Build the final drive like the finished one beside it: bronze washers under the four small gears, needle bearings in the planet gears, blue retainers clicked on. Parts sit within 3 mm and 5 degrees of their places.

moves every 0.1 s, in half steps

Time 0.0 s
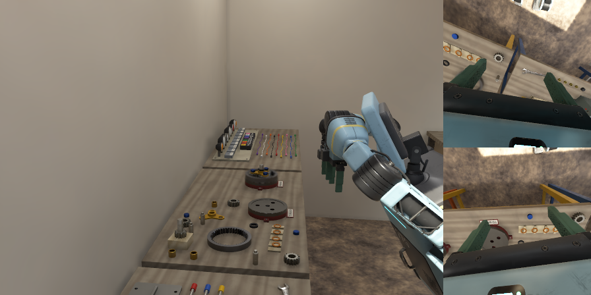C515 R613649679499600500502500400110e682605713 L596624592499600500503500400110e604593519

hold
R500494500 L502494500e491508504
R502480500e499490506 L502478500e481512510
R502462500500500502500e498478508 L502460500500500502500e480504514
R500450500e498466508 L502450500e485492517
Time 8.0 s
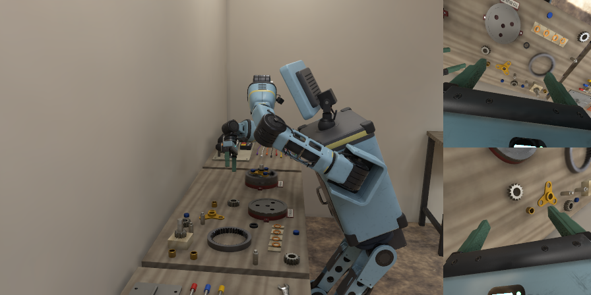C515 R513668769500586449470452418110e586641823 L546606704499600500499500400110e547587636

R437536406506496493500e410510441
R441528405507492496500e413500435
R447520407511490499500e416496430
R453510408513488499500e423486427
R458504411514486501500e430478425
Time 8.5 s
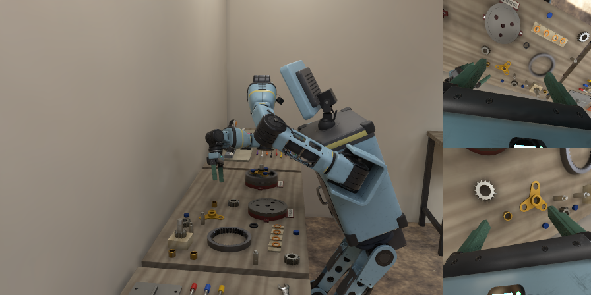C515 R498674743508590458476461411110e562640805 L546606704499600500499500400110e547587636

R461498416516484504500e437474423
R466494422517486504500e443474422
R471490427517486504500e451470424
R476488430517488504500e459466426
R479484435519488507500e466466428
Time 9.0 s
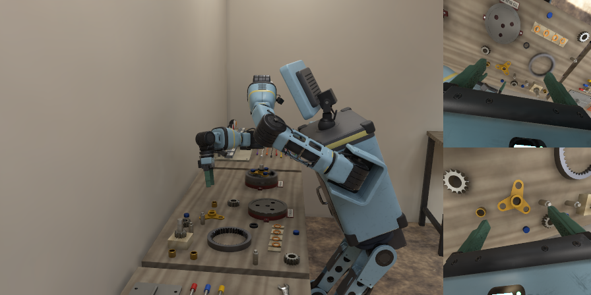C515 R490672724510596473488474404110e547632784 L546606704499600500499500400110e547587636

R482484440519490507500e472468429
R484484447517490506500e478468433
R487484453517492508500e484470440
R488484458517494508500e489472446
R491484463515494508500e492476451
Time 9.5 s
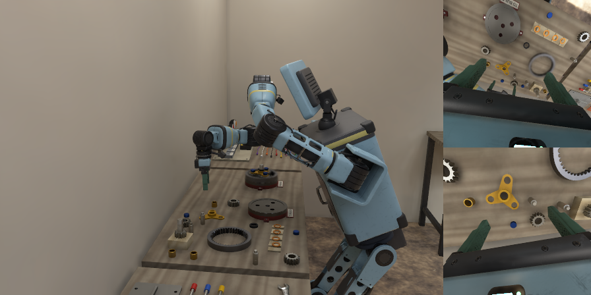C515 R486667709505600491498491400110e541624766 L546606704499600500499500400110e547587636

R493486469513494507500e492480457
R494484476511496507500e496480466
R497490481507498504500e497486472
R496490484505498503500
R498496491503498503500
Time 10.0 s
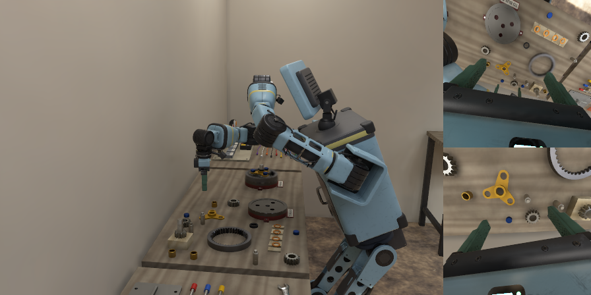C515 R484664703500600500502500400110e540619757 L546606704499600500499500400110e547587636

R499498496
hold
hold
R497514495500500500460 L501518486500500500460e498498477
R495534488500500500460 L505538472500500500460e495500455
R490556481500500498460 L505558454500500500460e497496427
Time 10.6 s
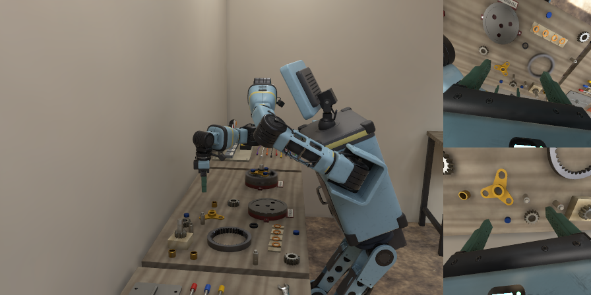C515 R484666703500600500502500400102e540621755 L546609703499600500499500400095e547587631

R487570476502500500460 L508574442500500500460e503492414
R488574474502500500460 L510580436500498498472e498510415
R491574477500500500466 L510584436e490536425
R493560486 L510584436e491542428
R496542493 L510584436
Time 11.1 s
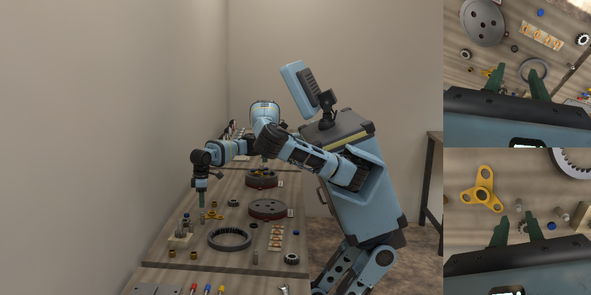C515 R481686697500600500502500400032e540630747 L548632685499600500500500400045e545592609

R499524496 L510584436
L510584436
L510582436
L511582439500498500500
L509584438e518546436
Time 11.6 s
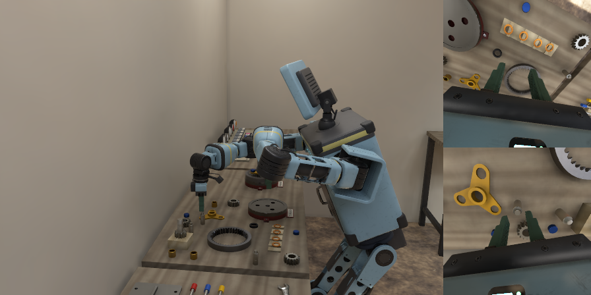C515 R481689696500600500502500400032e540632746 L550655668499600500500500400045e546607591

L510584436
L510582436e526562436
L510582436
L510584436500498498500
L509584438
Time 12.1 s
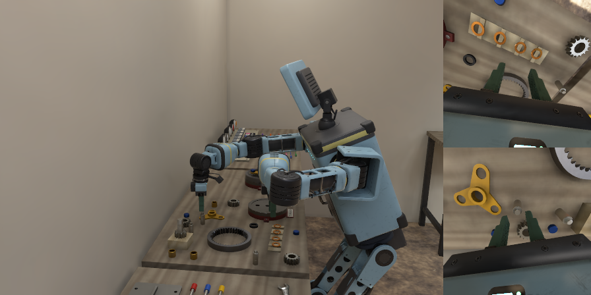C515 R481689696500600500502500400032e540631746 L553678650500600501501501400045e554622573

L509584440
L509580447
L506568458
L504550474
L501526488
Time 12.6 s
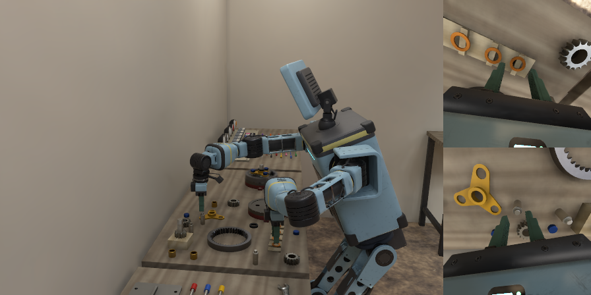C515 R481689696500600500502500400032e540631746 L554698638500600501502501400045e565633562

hold
L500500500
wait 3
L500500502
hold
L500500502
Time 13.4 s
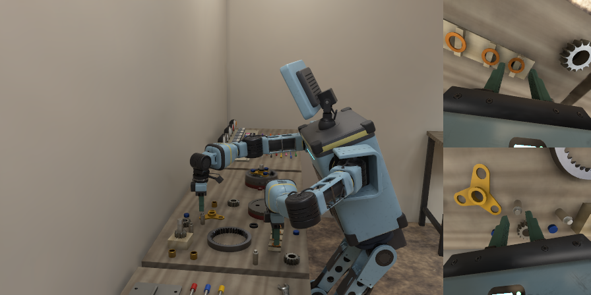C515 R481689696500600500502500400032e540631746 L554699638500600500502500400045e565634562

hold
hold
hold
R500508498
R502518499
R502526499
